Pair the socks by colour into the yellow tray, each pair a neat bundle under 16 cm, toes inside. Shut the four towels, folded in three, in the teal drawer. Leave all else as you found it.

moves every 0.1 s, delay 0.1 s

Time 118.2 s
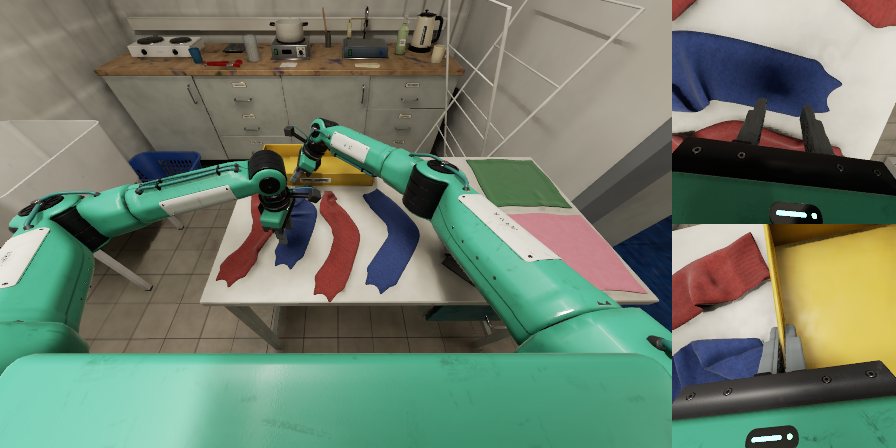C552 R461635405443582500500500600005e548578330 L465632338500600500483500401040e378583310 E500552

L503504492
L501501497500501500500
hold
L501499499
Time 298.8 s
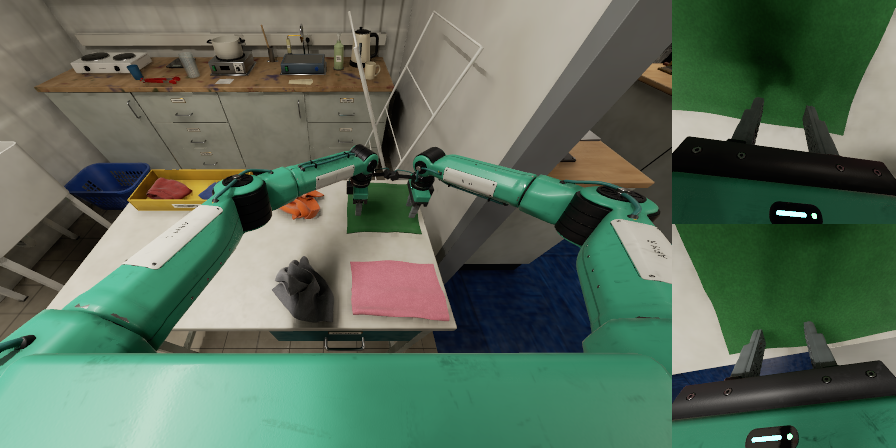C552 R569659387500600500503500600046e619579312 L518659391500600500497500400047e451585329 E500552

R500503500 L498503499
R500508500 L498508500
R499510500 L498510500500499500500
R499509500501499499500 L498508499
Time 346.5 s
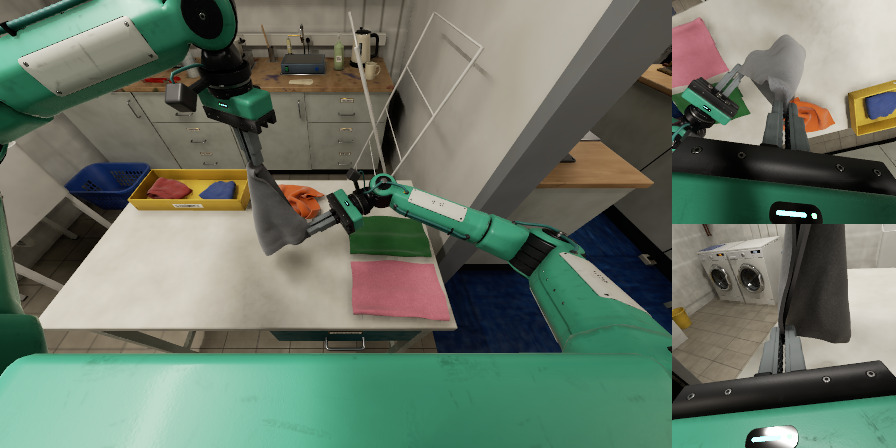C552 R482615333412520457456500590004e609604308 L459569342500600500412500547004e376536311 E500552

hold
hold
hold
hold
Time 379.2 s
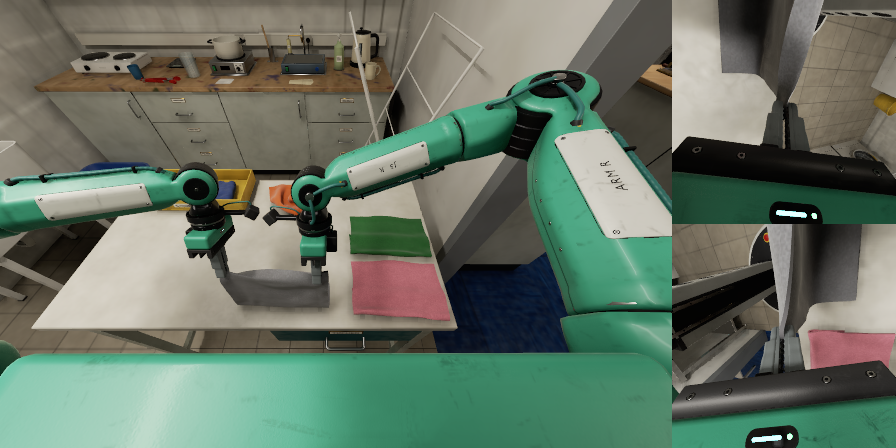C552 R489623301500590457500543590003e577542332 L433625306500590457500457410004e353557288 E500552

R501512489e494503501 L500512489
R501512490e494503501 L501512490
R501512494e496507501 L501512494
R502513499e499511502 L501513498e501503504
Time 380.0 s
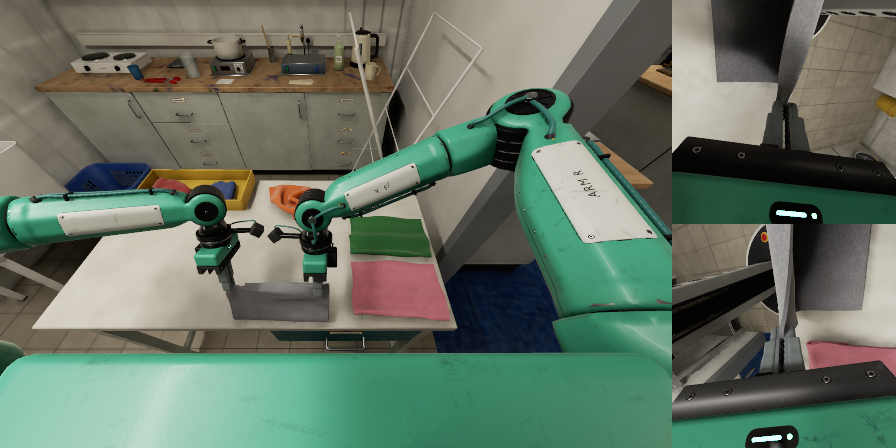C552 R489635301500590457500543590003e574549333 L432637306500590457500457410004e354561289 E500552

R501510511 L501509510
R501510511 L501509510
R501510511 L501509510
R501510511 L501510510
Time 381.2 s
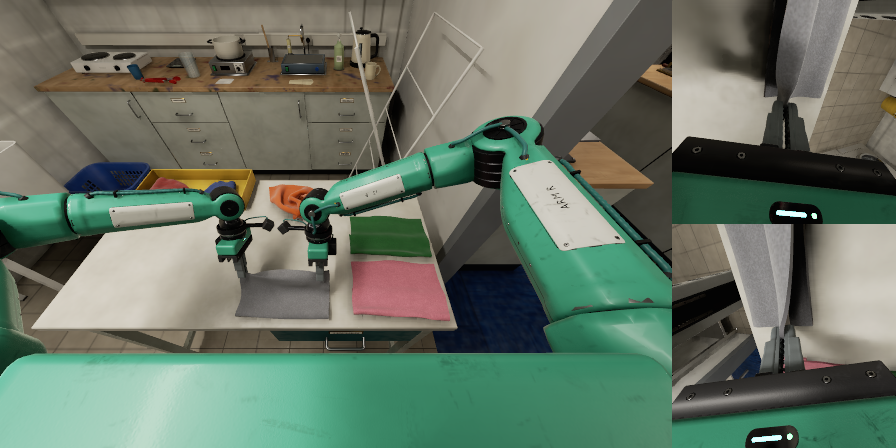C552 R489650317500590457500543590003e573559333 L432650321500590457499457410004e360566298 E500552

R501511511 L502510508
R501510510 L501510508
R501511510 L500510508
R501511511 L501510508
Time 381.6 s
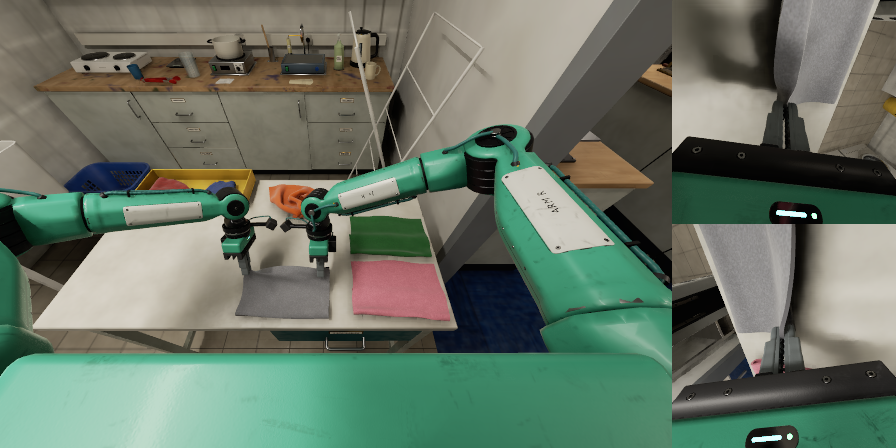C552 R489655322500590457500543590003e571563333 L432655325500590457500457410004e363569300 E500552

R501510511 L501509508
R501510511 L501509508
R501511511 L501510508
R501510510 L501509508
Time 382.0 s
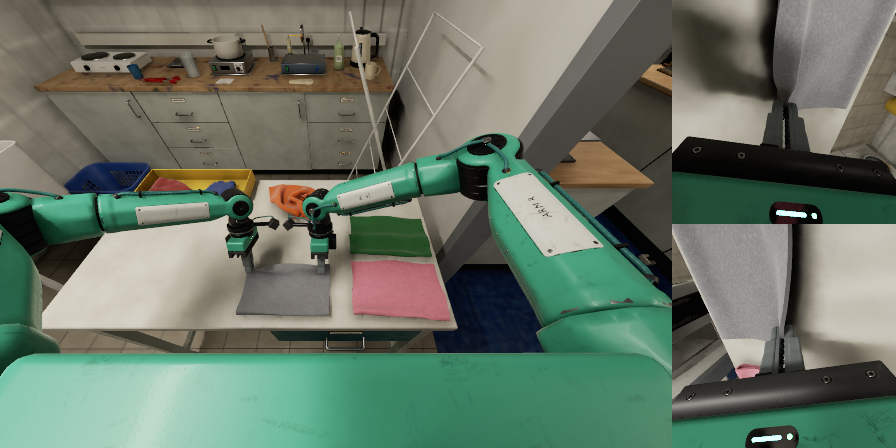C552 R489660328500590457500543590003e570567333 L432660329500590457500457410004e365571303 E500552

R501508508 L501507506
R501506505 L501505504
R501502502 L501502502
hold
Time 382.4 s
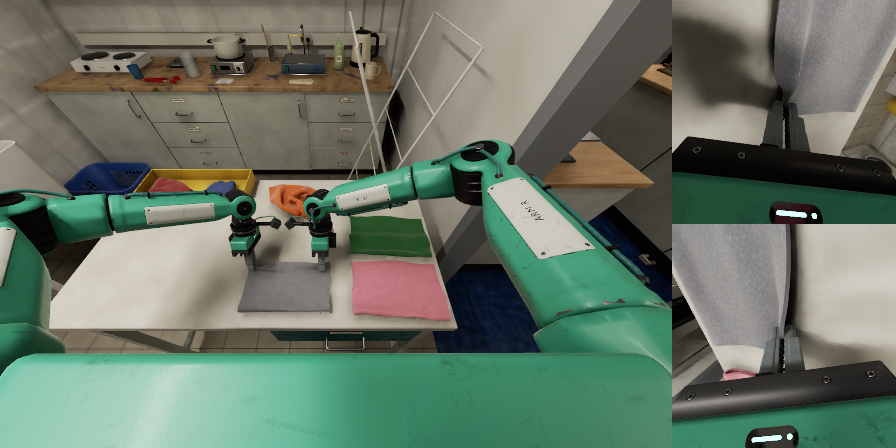C552 R489663331500590457500543590003e569569333 L432663331500590457499457410004e367573304 E500552

hold
hold
R501498500500500500531e495497501 L501498500501499499530
R501497501e495496501 L501496501
R500496502e498499500 L501496502
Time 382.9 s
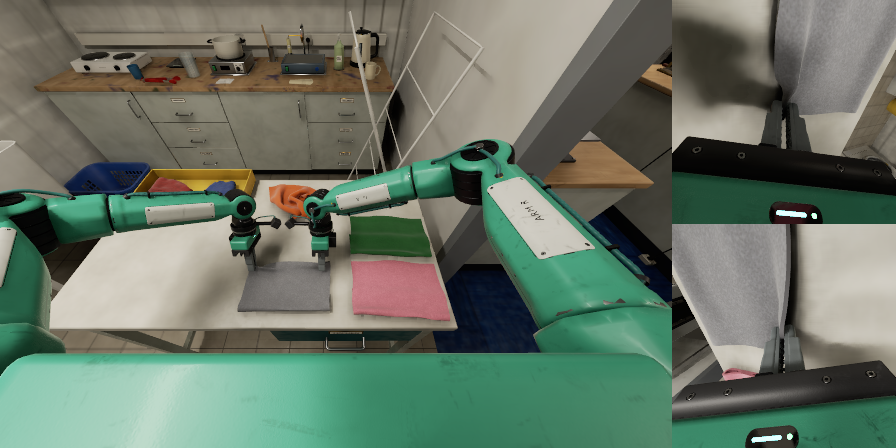C552 R489663331500590457500543590019e568568333 L433663331501591458500458409027e366573303 E500552

R501496503e499501500 L501496504
R501495504e499501500 L501495504
R501494504 L501493504
R501490505 L501490505
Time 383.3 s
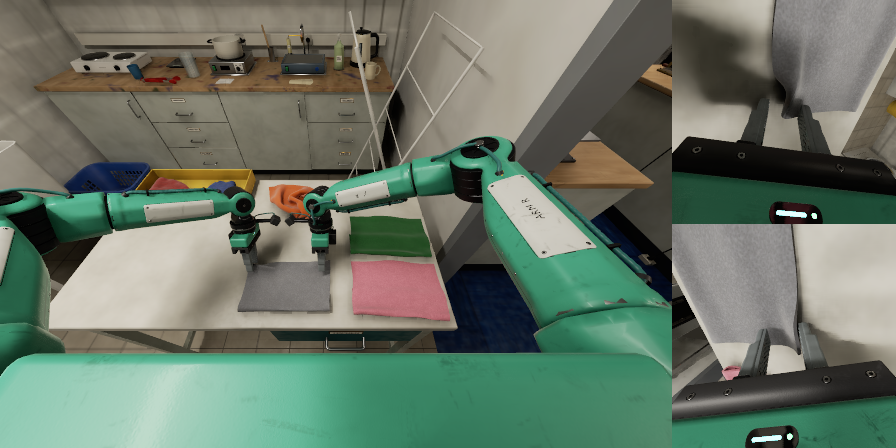C552 R489661333500590457500543590034e568567333 L433661333501591458500458409034e367572304 E500552

R501486506 L500486506
R501480507 L500480507
R501475508 L501475508e502489504
R501473509 L501472509e503487505
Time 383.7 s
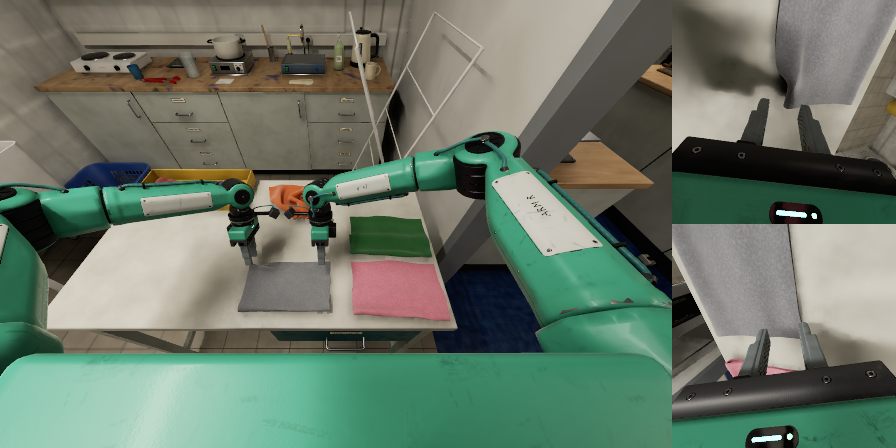C552 R489654336500590457500543590034e569563333 L433654336501591458500458409034e367568305 E500552

R501474509 L501474508e502488504
R501484504 L500484504
hold
R500499499 L501498499
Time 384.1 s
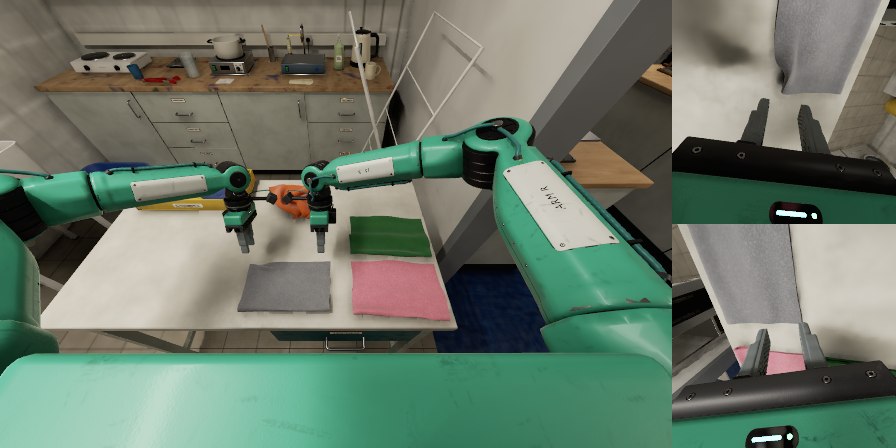C552 R489645339500590457500543590034e570559333 L432645340501591458500458409034e367564305 E500552

hold
hold
hold
B500504500
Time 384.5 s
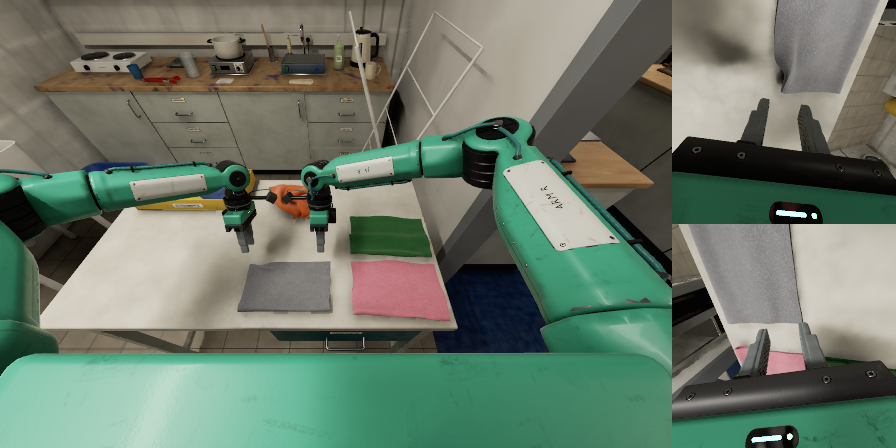C552 R489645339500590457500543590034e570559333 L432645340501591458500458409034e367564305 E500552

B500516501
B501531501
B501543501
B501547501
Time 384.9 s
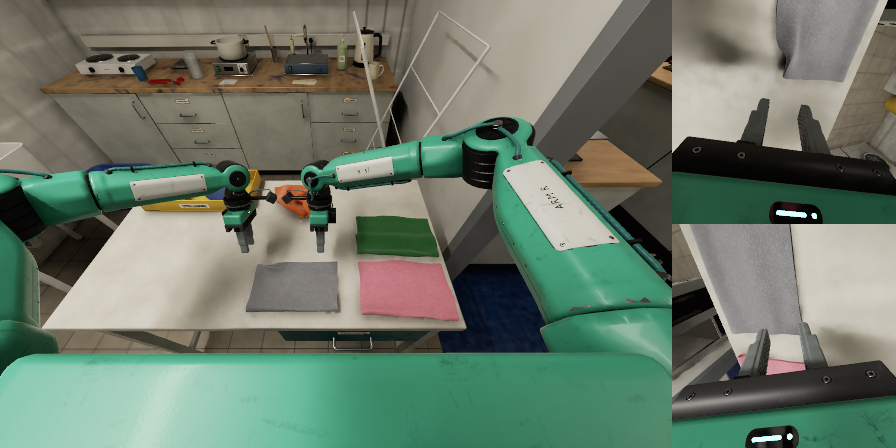C552 R488645340499590457500543590034e568559333 L432645340500591458500458409034e365564305 E500552

B501542502
B501531501
B501515500
hold
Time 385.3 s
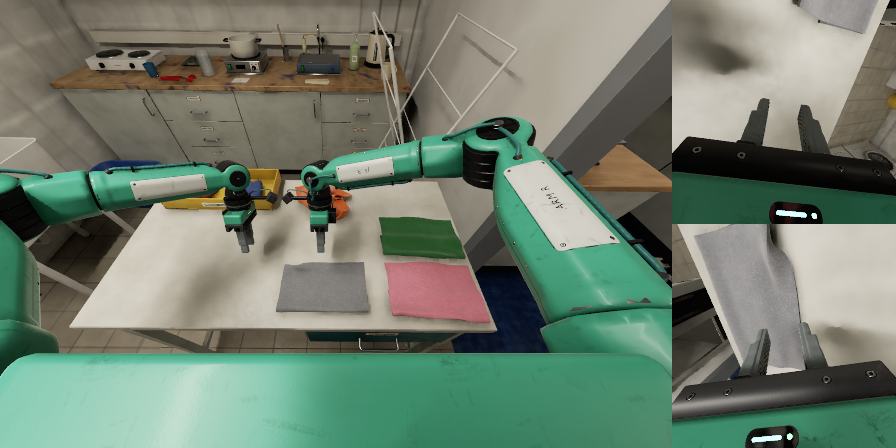C552 R491646339500590457500543590034e573559333 L434646340501591458500458409034e370564305 E500552

L505498499500500501500
hold
hold
hold
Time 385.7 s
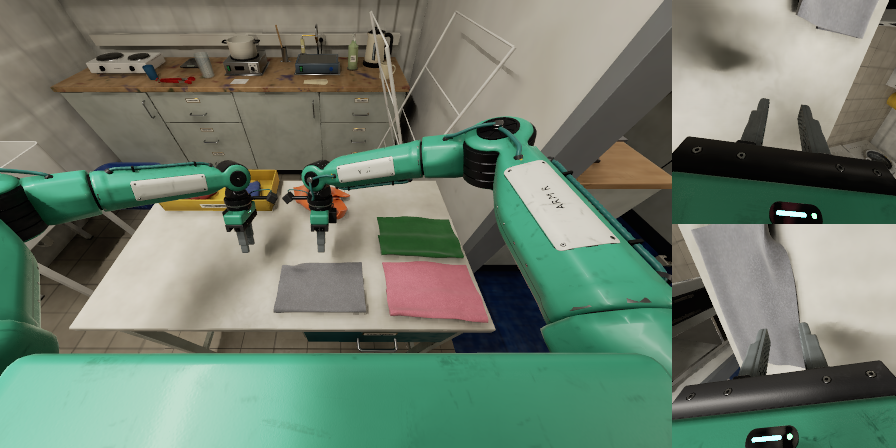C552 R489645339500590457500543590034e569559333 L432645340501591458500458409034e366564305 E500552

hold
hold
hold
hold
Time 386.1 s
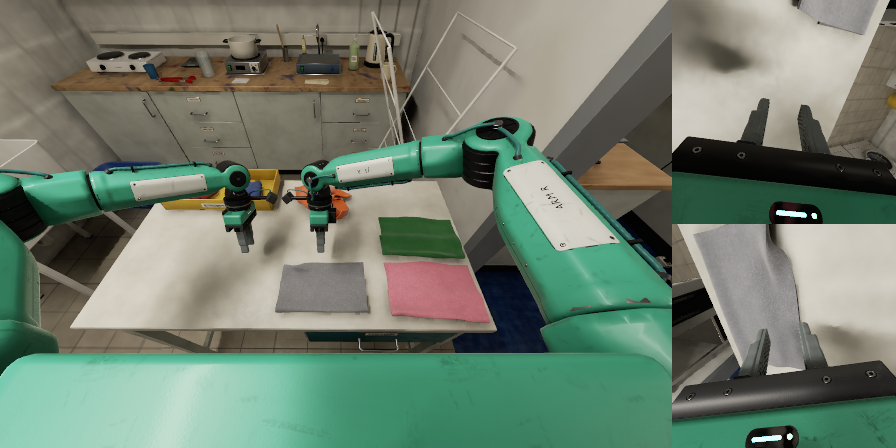C552 R489646339500590457500543590034e570559333 L432645340501591458500458409034e367564305 E500552

R503495506501500500510 L503495507501500500510
R506490514503500500500 L506490516503500500500
R511485523505500500500 L511485525505500500500
R514481529506500500500 L515481532506500500500
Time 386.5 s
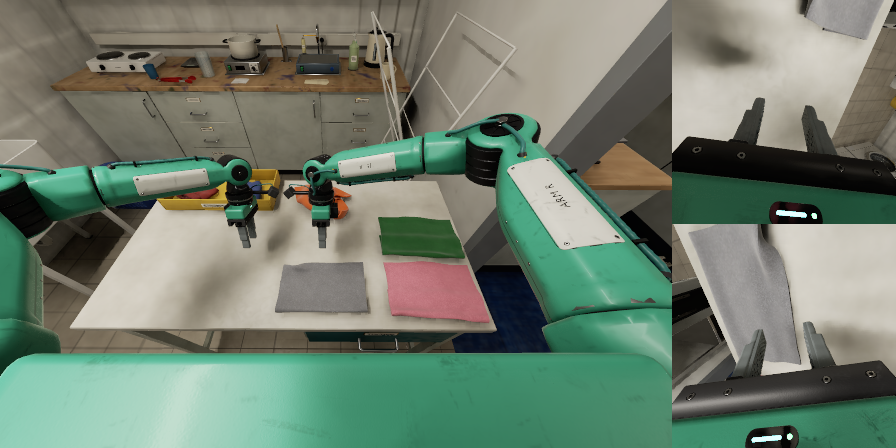C552 R492642346500592461500539592044e572556333 L435642347501592462500462408044e370563308 E500552

R515479531506500500500 L516479535506500501500
R515480531506500500500 L515479535506500501500e520489517
R514480532507500500500e503487499 L515480534507500500500e521489517
R514479531507500500500 L515479535507500500500e522490516
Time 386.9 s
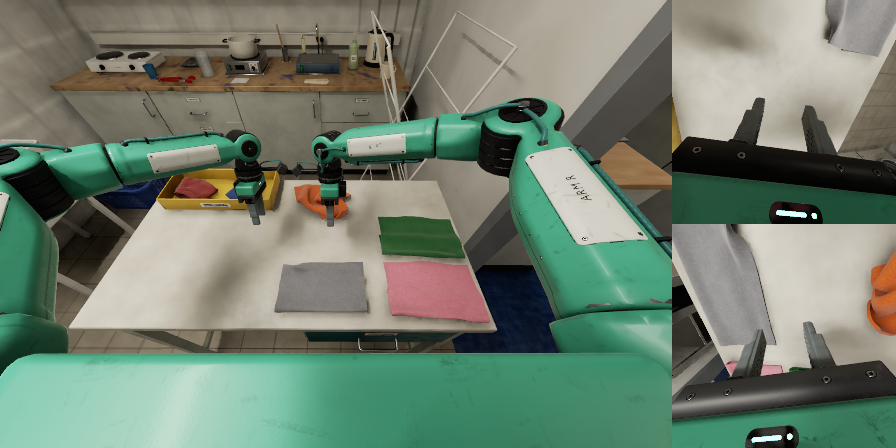C552 R497633360500595470500530595044e574550332 L441633363500596471500471404044e378559315 E500552

R514479531507500500500 L514479535507500500500
R515481531506500500500 L515480535507500500500
R515479532506500500500 L515480535507501500500
R514479532507500500500 L515480535506501500500
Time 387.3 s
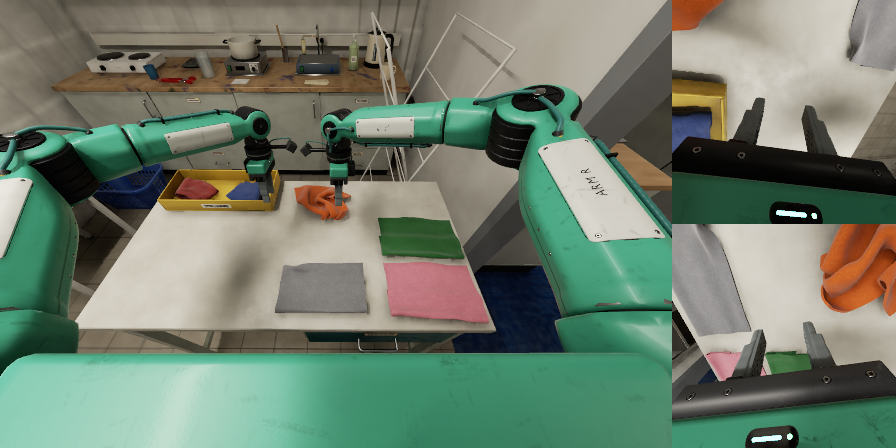C552 R504625375500598479500521598044e576545332 L447625379500598480500480402044e387556321 E500552

R514480531507500500500 L515479535506500500500
R514479531507500500500 L515479535507500501500e531489514
R514479531507500500500e493493500 L514479535508500501500
R514479531506500500500e492494500 L514478535507500500500
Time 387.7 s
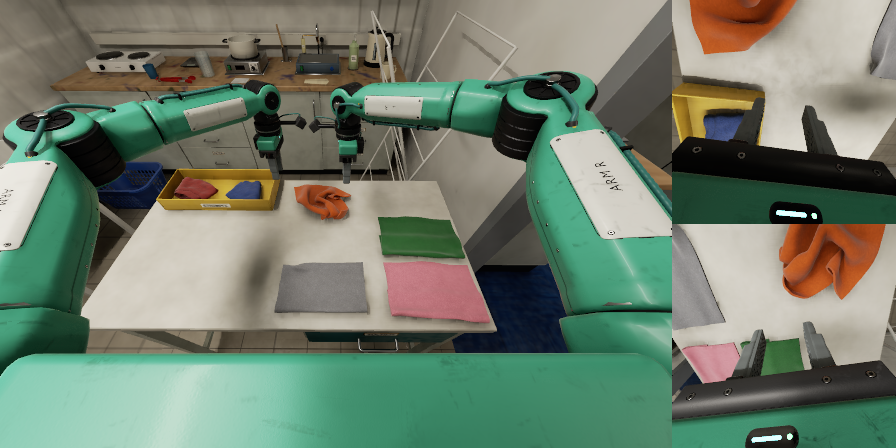C552 R510615389500599489500511599044e575540331 L453615396500599489500489401044e399550326 E500552

R513478532507500500500 L515478535507500500500
R513481530506500500500 L515481533507500500500
R512483524505500500500 L512484527506500500500
R508488517504500499500 L507488518504500500500
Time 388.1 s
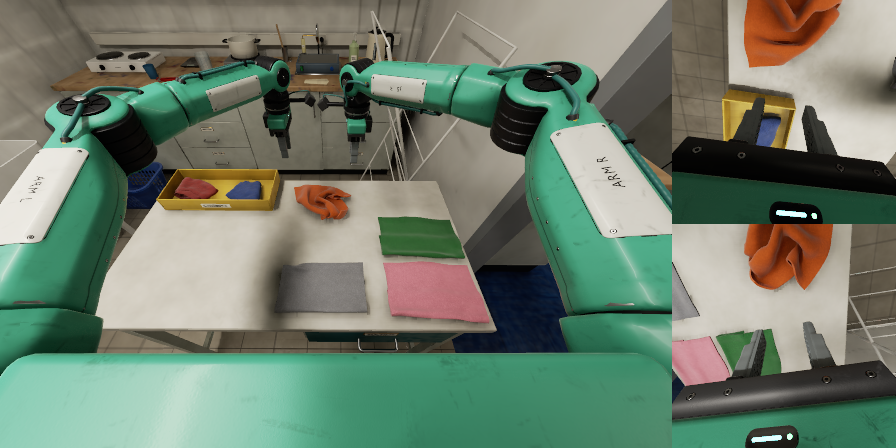C552 R515607403499600498500502600044e573539331 L459607410500600498500498400044e413548330 E500552

R504493508 L504493508
R501497500501500500500
R500499498
hold
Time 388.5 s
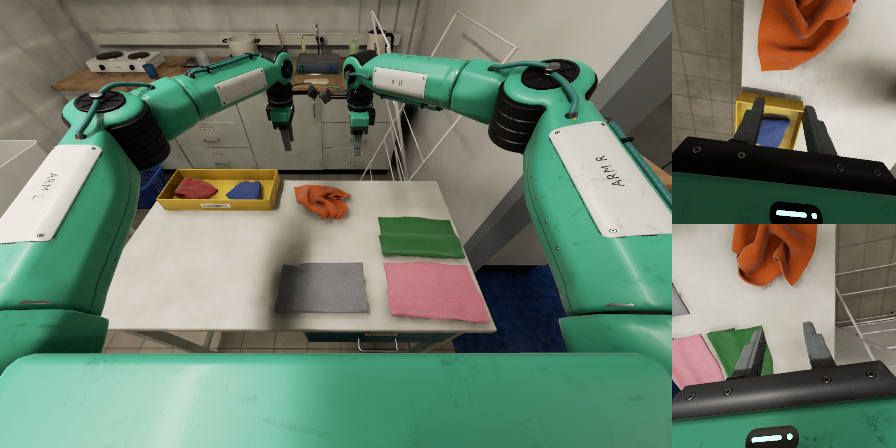C552 R516606405500600500500500600044e573539331 L460606413500600500499500400044e415548331 E500552

L500500499
hold
R500499498
R499499498
R499499498
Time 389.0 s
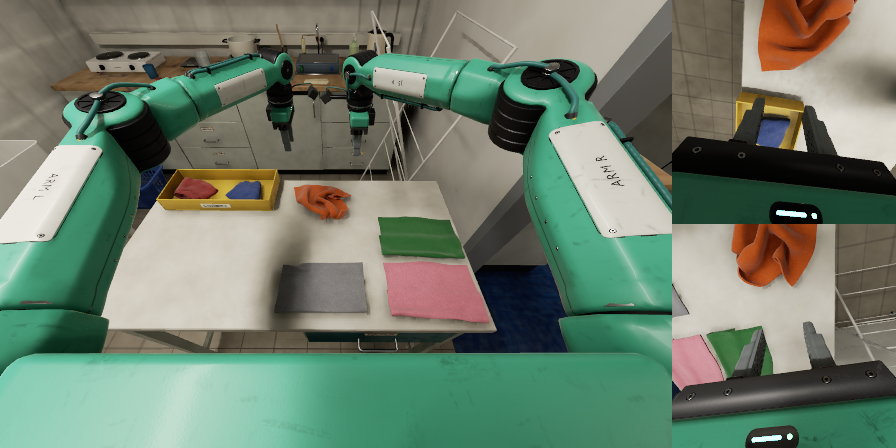C552 R516606405500600500500500600044e572539331 L460606413500600500499500400044e415548331 E500552

hold
hold
hold
R501503498e495506501 L500502498e505506501
R501509498e495513501 L500509498e505512501
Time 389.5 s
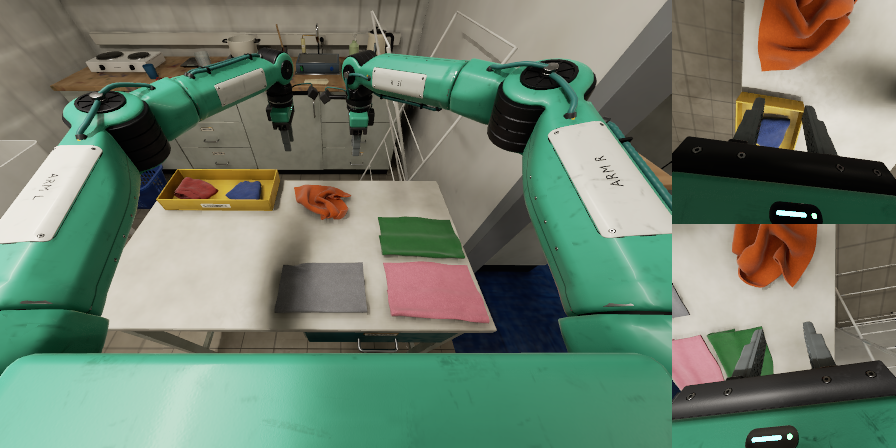C552 R516606405500600500500500600044e572539331 L460606413500600500499500400044e415548331 E500552

R500516499e495521501 L500516498e506519501
R500521499e495525501 L501521499e506524502
R500526499e496527501 L501526499e506527501
R501523499e496526501 L500523498e505525502
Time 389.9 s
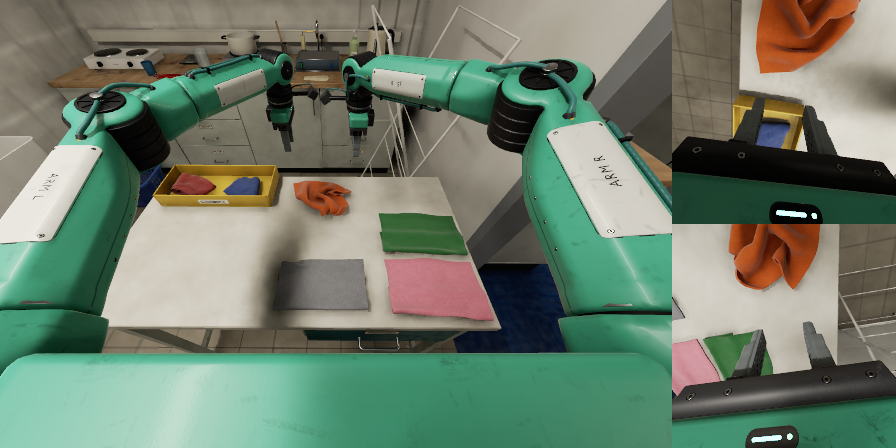C552 R516607405500600500500500600044e572540331 L460607413500600500499500400044e415550331 E500552

R501519498e496524501 L500518498e505522501
R500517498e496523501 L500516498e506521501
R500516498e495522501 L500516498e506520501
R500518499e495523501 L500518499e506522501
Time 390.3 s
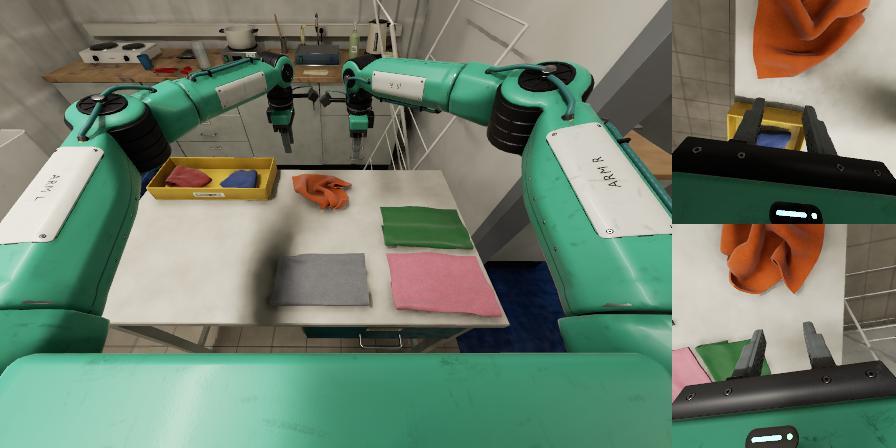C552 R516608405500600500500500600044e572540331 L460608413500600500499500400044e415550331 E500552

R500517499e496522501 L500517499e506521501
R501515498e496519501 L501515498e506518501
R501516498e496520501 L500516498e506520501
R500516498e496522501 L500516498e505521501
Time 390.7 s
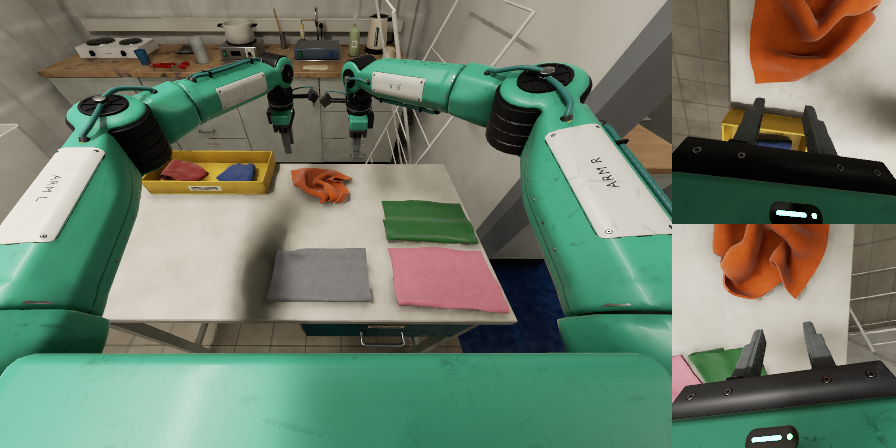C552 R516608405500600500500500600044e572540331 L460608413500600500499500400044e415550331 E500552

R500515499e495521501 L500515499e505519501
R501512499e495518500 L500512499e506517501
R501506499e496513500 Le507512501
R500500498
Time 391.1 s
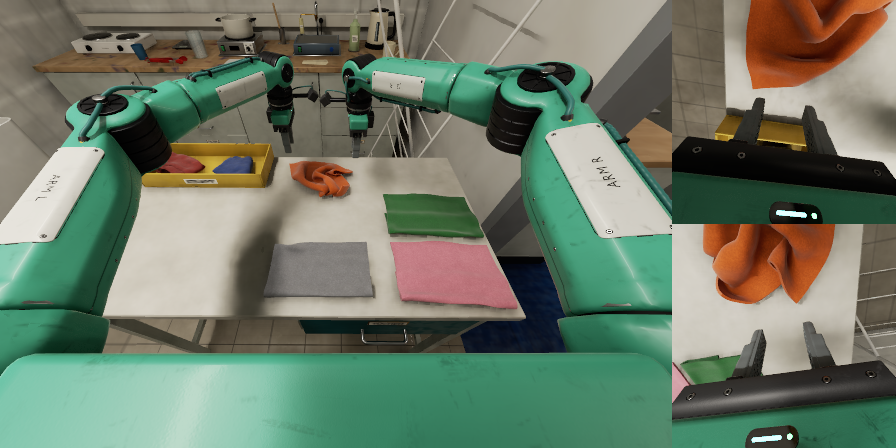C552 R516607405500600500500500600044e572539331 L460607413500600500499500400044e416548331 E500552

hold
hold
L500501498
R501500499500500500492 L501501499500500500496
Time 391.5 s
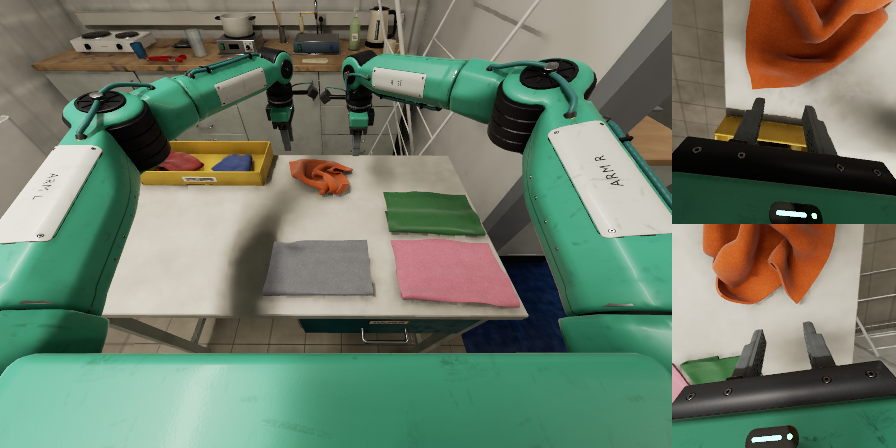C552 R516606405500600500500500600044e572538331 L460606413500600500499500400044e415548331 E500552

R499504500500502500500 L501504501500497500500
R497510502500503500500 L501510504500494500500
R494518505500504500500 L500518509500491500500
R492524508501506500500 L501524512501489500500
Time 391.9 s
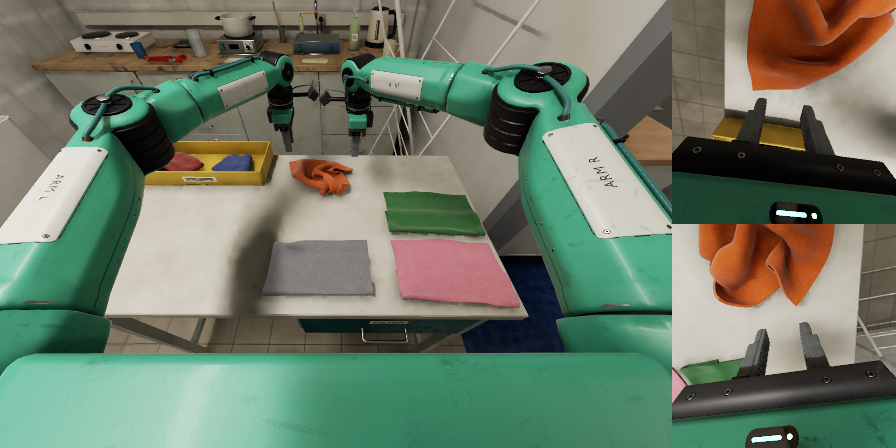C552 R515609407500600500503500600036e569542332 L460609415500600500506500400040e419551333 E500552

R491525509501507500500 L501526512501487500500
R492525507500507500500 L501525511500487500500
R495522504500505500500 L501522507500491500500
R498518501 L501519503
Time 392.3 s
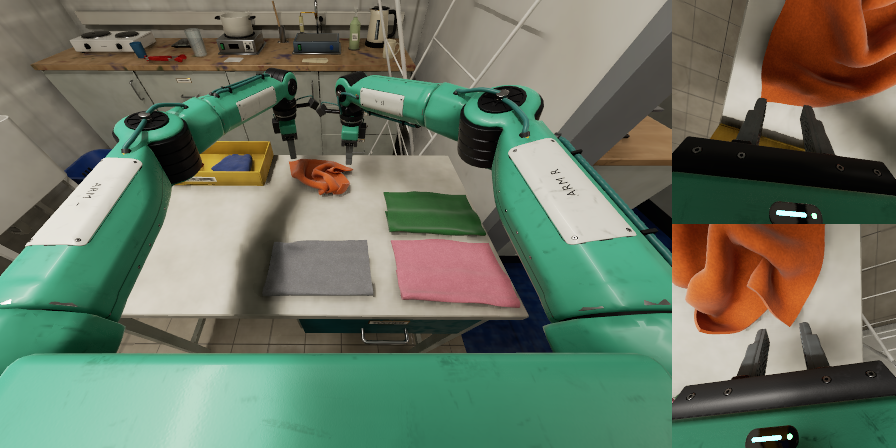C552 R511621410500600499513501599036e561550333 L461621421500600500524499403040e429559334 E500552

R499516500 L500516500
R500515499501500500500 L500515498
R501513498 L499512498
R501509498 L500509498
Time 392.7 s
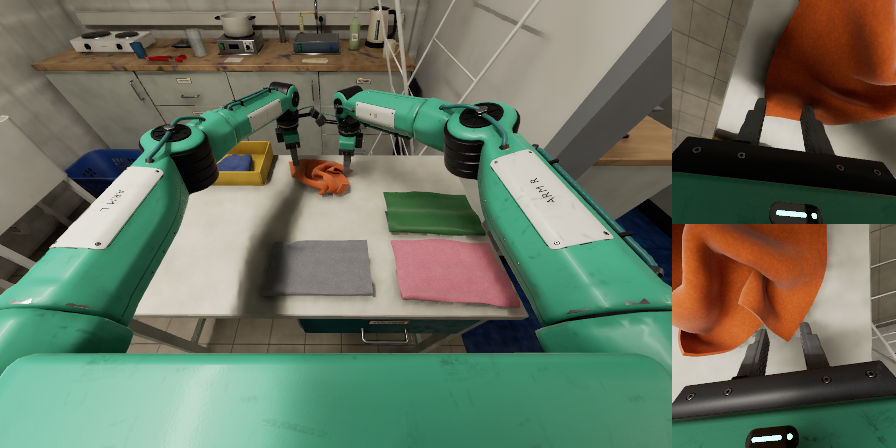C552 R511629411500600500514500599036e560554333 L460629422500600500526500403040e431563334 E500552

R500505498
L500500497
hold
hold
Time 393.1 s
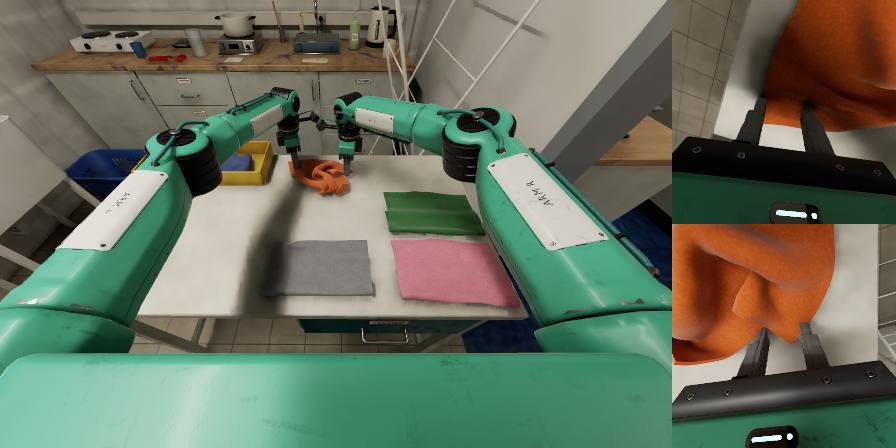C552 R510631411500600500514500599036e560555333 L460631422500600500526500403040e431564334 E500552

hold
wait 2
L499498496
hold
hold
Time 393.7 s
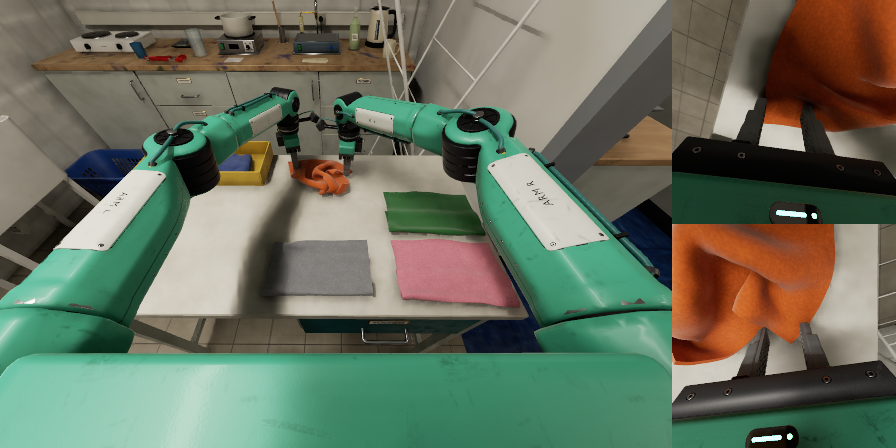C552 R510631411500600500514500599036e560555333 L460631422500600500526500403040e430563334 E500552

hold
R502500500 L501500495
R502501501 L501501493
L501500494
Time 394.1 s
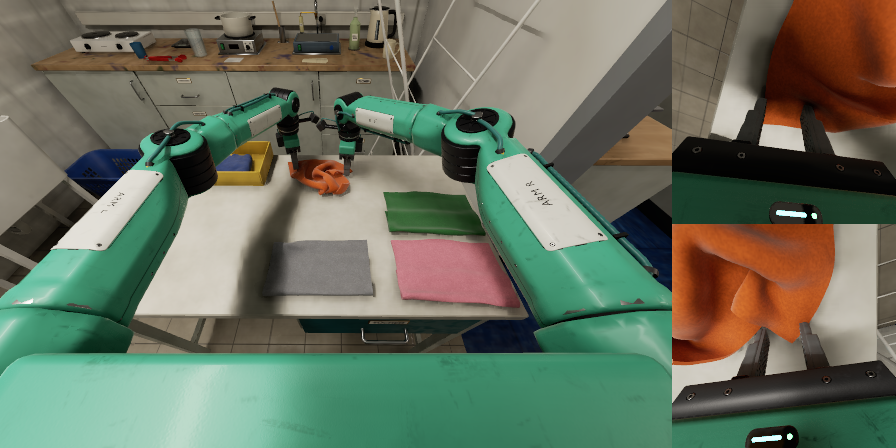C552 R511631412500600500514500599036e559556333 L460631421500600500526500403040e428563333 E500552

hold
hold
L500499498
hold
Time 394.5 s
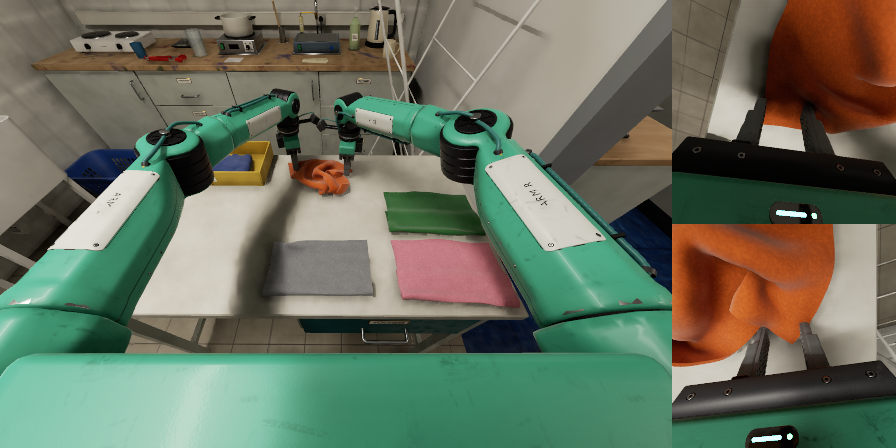C552 R511631412500600500514500599036e559556333 L460631420500600500526500403040e428563333 E500552

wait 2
L500499498
R501501499 L500501498
R501502499 L500502497
R500502498 L500502498
R500502498 L500503498
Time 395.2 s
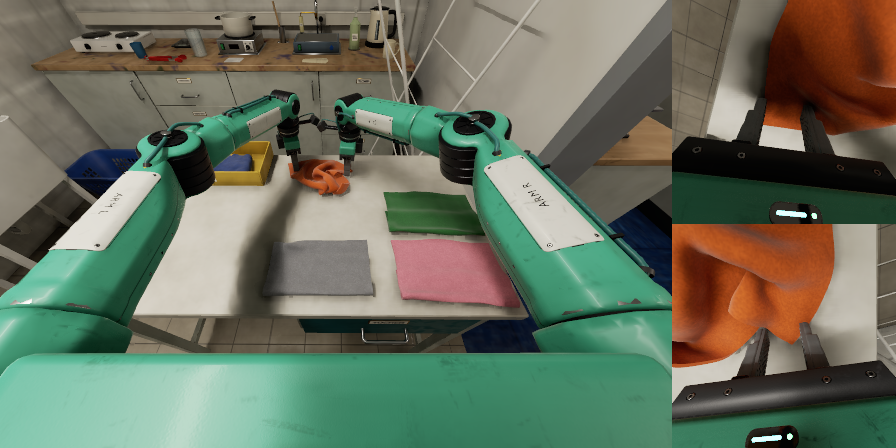C552 R511632412500600500514500599036e559557333 L460632420500600500526500403040e428564333 E500552

R500503498
R500503498
hold
hold
hold
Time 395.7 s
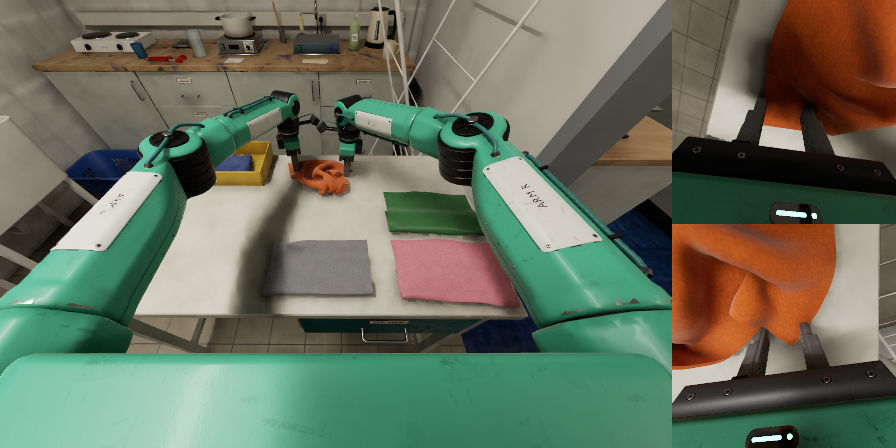C552 R511633412500600501514499599036e558557334 L460632421500600500526500403040e428564334 E500552

R500503498500500500490 L500502498500500500490
R500503498500500500490 L500503498500500500490
R500502498500500500490 L500503498500500500490
R501502499500500500490 L500502498500500501490
R501503499499500500490 L500502498500500501490
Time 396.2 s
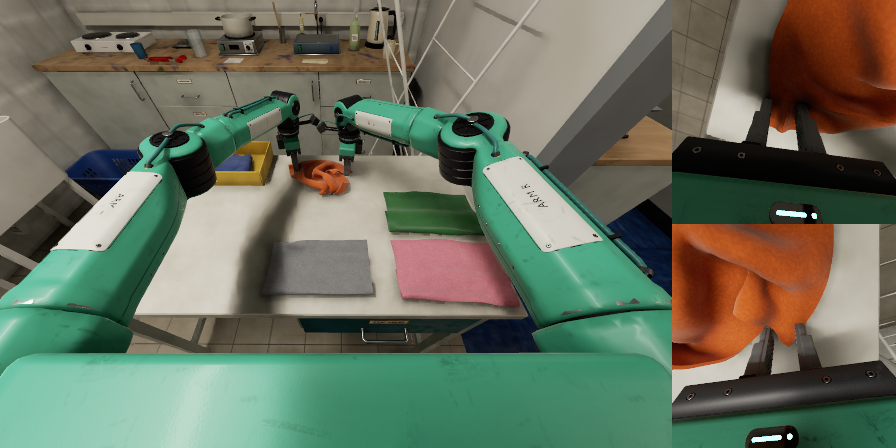C552 R511633412500600501515499599017e558557334 L460632421500600500526500403021e429564334 E500552

R501503499499500500492 L500503498500500500490
R501502498500500500492 L500503498500500500491
L500502498500500500494
L500503498500500500495
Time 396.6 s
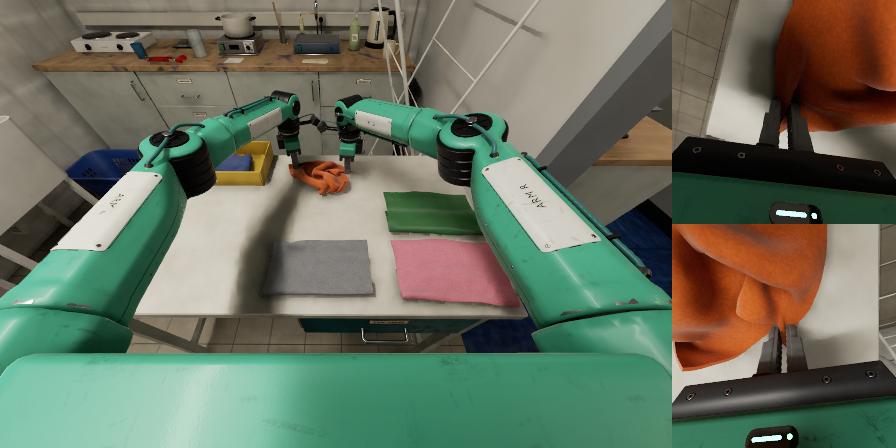C552 R511633412499600500514500599007e558557334 L461632421500600500525500403005e428564334 E500552

R500503498
L499502499
hold
L500503498500500500490
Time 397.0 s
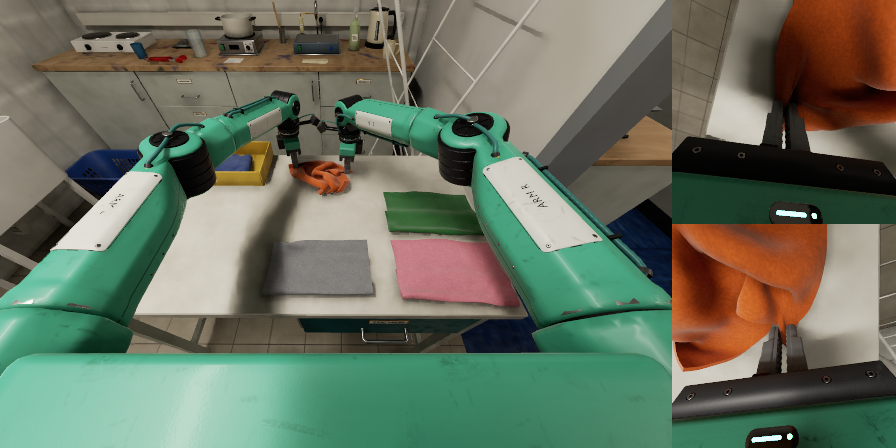C552 R511633412499600500515500599007e558557334 L460632421500600500525500403005e428564334 E500552

hold
R501502498
hold
L500502498
R500503499
hold
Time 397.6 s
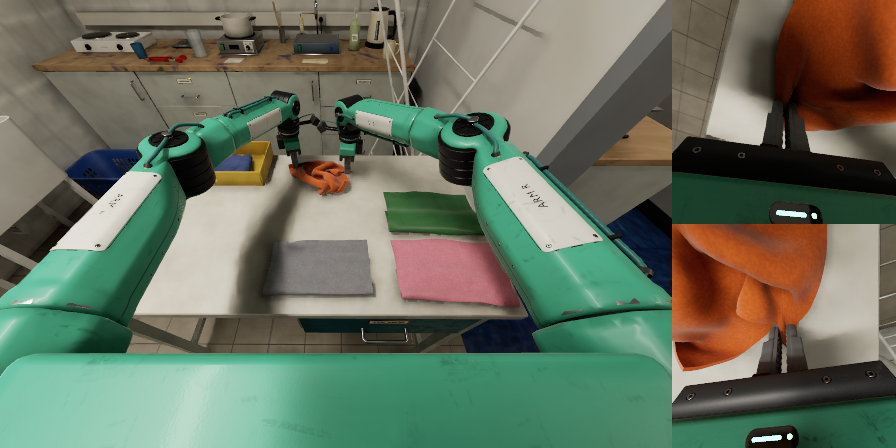C552 R511633412499600500515500599007e558557334 L461632421500600500525500403004e428564334 E500552

L500503498
R501502498
hold
R501503498
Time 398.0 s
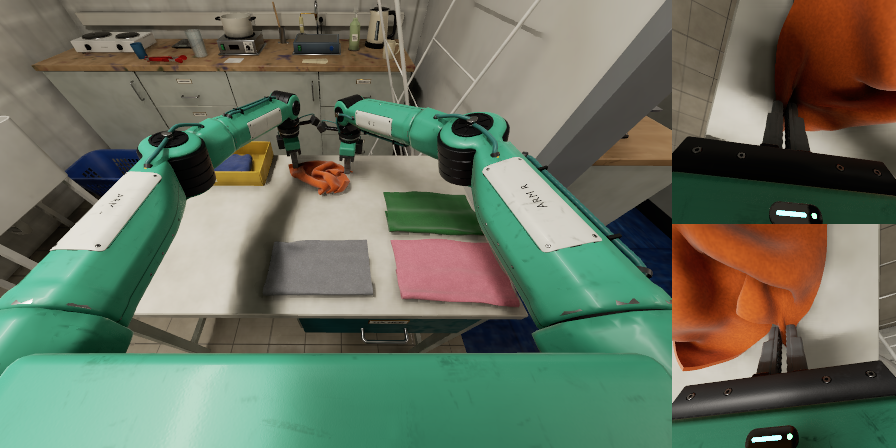C552 R511633412499600500514500599007e558557334 L461632421500600500525500403004e428564334 E500552

hold
hold
hold
hold
hold
hold
hold
hold
hold
L500502498
hold
L500503498
hold
hold
hold
hold
hold
hold
hold
hold
hold
L500502498
hold
L500503498
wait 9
L500502498
hold
hold
hold
R501499498 L500499498
R501494498 L499494498
R501487497500499499500 L499488497
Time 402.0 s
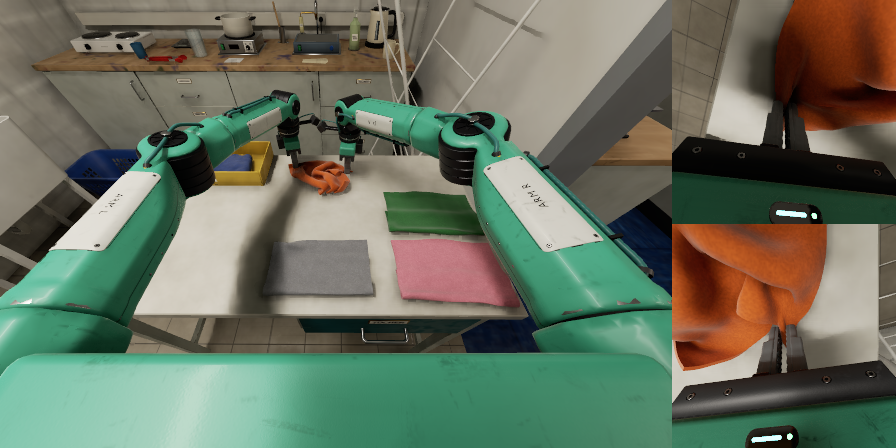C552 R511632412500600500514500599007e559556333 L460631420500600500525500403004e427564333 E500552

R501481496 L499482496499501500500
R501478494500499500500 L500479494
R500478493499499500500 L501478492499501500500
R501476491498499500500 L499477490499502500500
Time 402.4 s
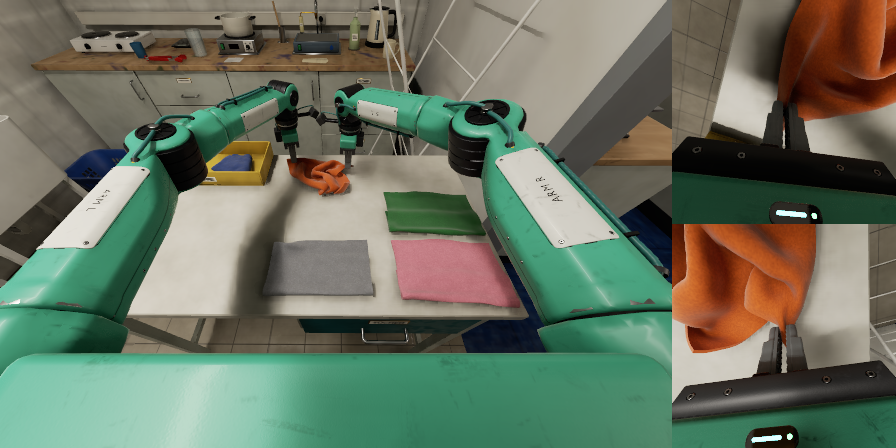C552 R511623410500600500513500599007e561551333 L460623419500600499524499403004e424560333 E500552

R501475489497498500500 L498476488497503500500
R501474488497498500500 L499474486497504500500
R501474486497498500500 L500472485497504500500
R501473485497498500500 L499473484496503499500e496485499
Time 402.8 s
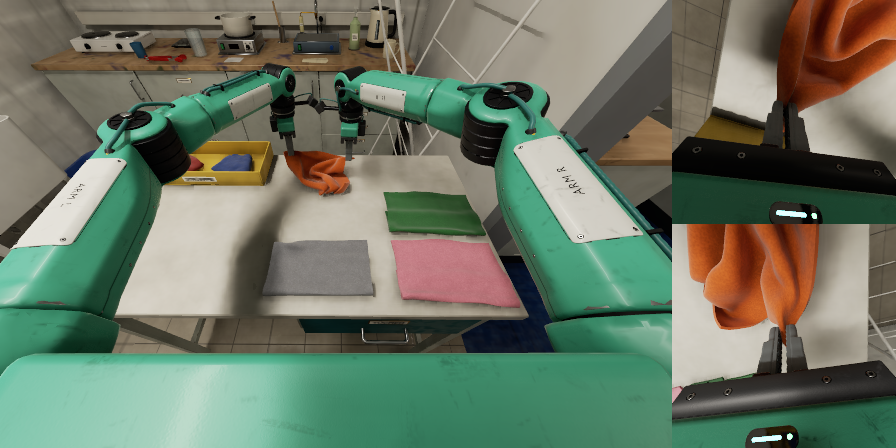C552 R511612406500600495510504599007e565544332 L460612413500600496519496402004e418554332 E500552

R501473486497498500500 L499473484496503499500e496484498
R501473486497498500500 L498473484497504500500e495488498
R501473486497498500500 L499473484497504500500
R502473486496498500500 L499473485496503500500
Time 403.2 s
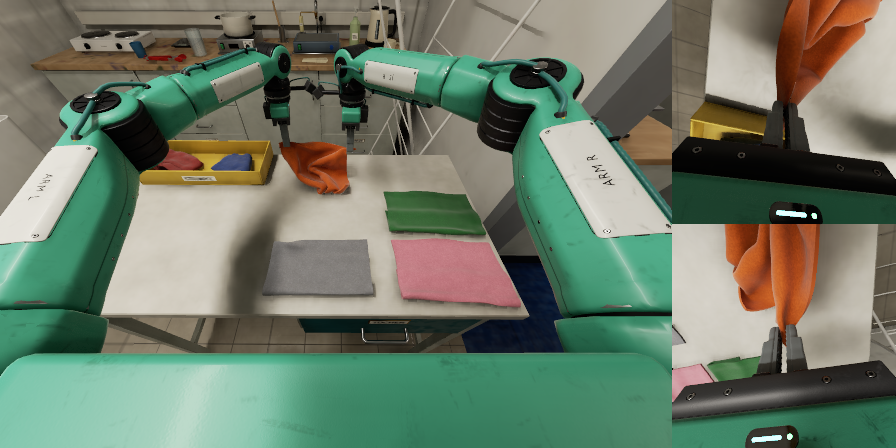C552 R511600400501600491507509599007e569537331 L459599407500600491514491401004e413546331 E500552

R502473486496498500500 L499473485496504500500
R501475486497499500500 L499474484497504500500
R501476485497499500500 L499476483497503500500
R501478484496498500500 L500478483496503499500
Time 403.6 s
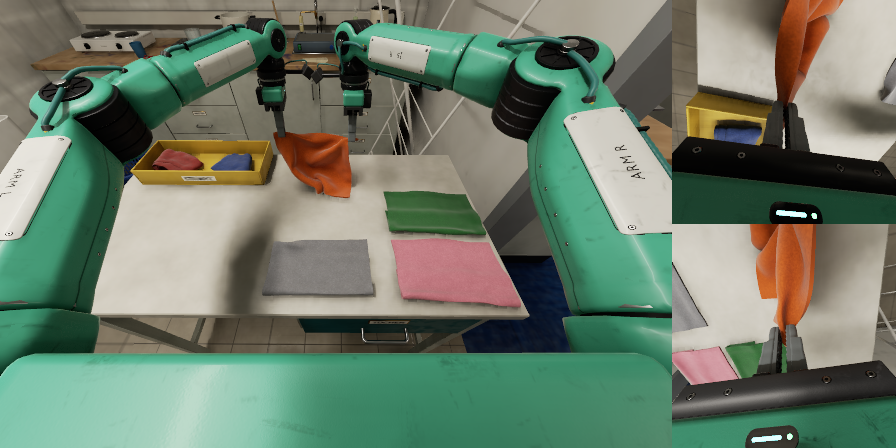C552 R512588394501599486504514599007e571531330 L459588401500599486509486401004e410542329 E500552

R501480484496498501500e501490498 L500480483495502499500
R501482484496499501500 L500482482495502500500
R501482484496499500500 L500482482496502500500
R501482483495499500500 L500482482496502500500
